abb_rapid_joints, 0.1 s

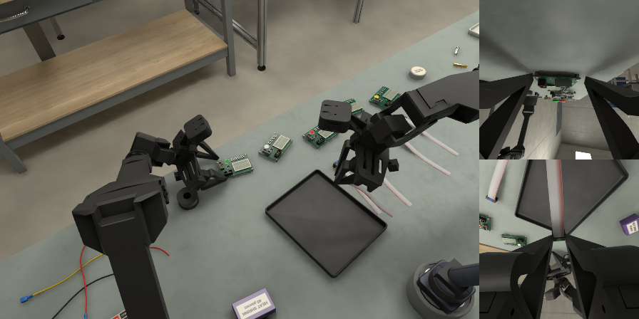R joints 75 23 77 -14 59 39, 243 42 142, 29 30 -91, -66 75 4, 16. L joints 18 40 86 56 65 -116, 481 171 15, -18 -73 -65, 97 -24 0, 66. Camera 1 397 700, 54 -32 -78, -56 -83 -5
T_ROB_R: MoveAbsJ [74.6,23.1,77.1,-13.6,58.6,38.6], vmax, fine, tool0;
T_ROB_R: g_MoveTo 15.9;
T_ROB_L: MoveAbsJ [18.0,39.6,85.6,56.3,65.1,-116.1], vmax, fine, tool0;
T_ROB_L: g_MoveTo 66.0;

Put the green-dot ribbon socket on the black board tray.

T_ROB_R: g_MoveTo 11.4;
T_ROB_L: MoveAbsJ [18.0,37.3,85.9,54.9,66.7,-113.1], vmax, fine, tool0;
T_ROB_L: g_MoveTo 65.7;
